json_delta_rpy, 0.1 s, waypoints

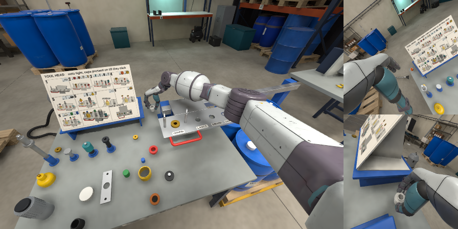R 932 -55 51, -11 10 -99, 62 79 1, 31, tips 20 31 153, 34 82 155, 9 82 154. L 636 544 433, 1 0 -100, -100 -1 -1, 119, tips 21 14 152, 30 -130 154, 6 -130 154. Base. Head -14 44. Camera 219 -20 646, 70 -18 -69, -24 -97 0

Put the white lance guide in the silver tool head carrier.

{"right": {"position": {"x": -0.3, "y": -1.0, "z": 22.0}, "grip": 0.14, "thumb": {"thumb_x": 3.0, "thumb_y": 17.1, "thumb_z": -3.9}, "index": {"index_x": -1.7, "index_y": -11.0, "index_z": -2.9}, "middle": {"middle_x": -0.1, "middle_y": -6.0, "middle_z": -2.0}}, "left": {"position": {"x": -0.2, "y": -0.3, "z": 0.3}, "rotation": {"roll": 0.1, "pitch": 0.3, "yaw": -0.3}, "thumb": {"thumb_x": -0.1, "thumb_y": 0.0, "thumb_z": 0.0}}, "base": {"forward": -0.1, "left": 0.0, "turn_left": 0.0}, "head": {"pan": -0.4, "tilt": 0.1}}
